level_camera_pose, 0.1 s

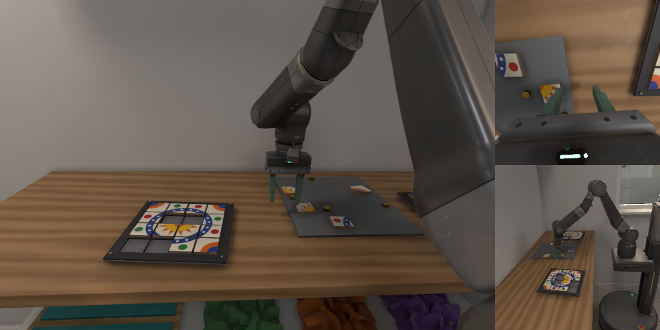R 109 327 657, 0 100 -1, -100 0 -5, 57. Base. Camera 387, 1 34 94, 100 -3 0
R527582414500600499400500495057 B500500500

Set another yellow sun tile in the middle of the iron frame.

R539583418500600500400500493057
